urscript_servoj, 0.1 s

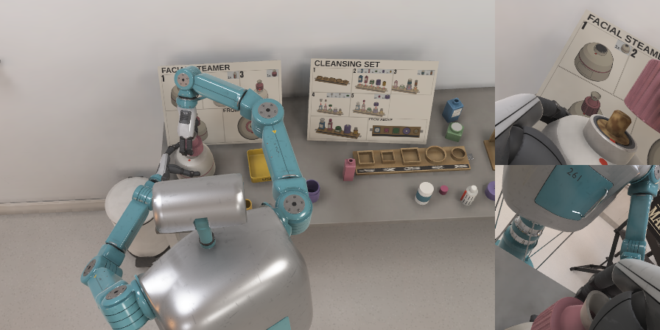R joints 104 25 -89 57 128 -101 -98, 536 -159 193, 1 -1 -100, -71 71 -1, 52, tips 15 12 124, 21 79 125, 4 78 125. L joints 55 11 -64 79 42 -18 79, 562 -147 81, -8 -94 -34, -100 9 0, 96, tips 16 20 119, 22 -113 120, 5 -115 121. Torso joints 248. Base. Camera -472 162 1604, 49 -25 -83, -52 -85 -5
servoj([1.8208, 0.4422, -1.5503, 0.9987, 2.2270, -1.7665, -1.7095]) # right
rq_move(118) # right
set_thumb([0.015, 0.012, 0.124]) # right
set_index([0.021, 0.079, 0.125]) # right
set_middle([0.004, 0.078, 0.125]) # right
servoj([0.9584, 0.1870, -1.1244, 1.3782, 0.7371, -0.3191, 1.3820]) # left
rq_move(0) # left
set_thumb([0.016, 0.020, 0.119]) # left
set_index([0.022, -0.113, 0.120]) # left
set_middle([0.005, -0.115, 0.121]) # left
set_torso([0.248])
set_base([0.000, 0.000, 0.0000])

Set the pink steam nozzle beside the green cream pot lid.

servoj([1.8291, 0.6452, -1.5513, 1.3700, 2.2574, -1.5710, -1.4365]) # right
rq_move(157) # right
set_thumb([0.018, 0.042, 0.118]) # right
set_index([0.020, 0.060, 0.121]) # right
set_middle([0.005, 0.068, 0.123]) # right
servoj([0.9602, 0.1857, -1.1284, 1.3760, 0.7413, -0.3196, 1.3801]) # left
set_thumb([0.014, -0.016, 0.125]) # left
set_index([0.021, -0.096, 0.124]) # left
set_middle([0.005, -0.097, 0.124]) # left
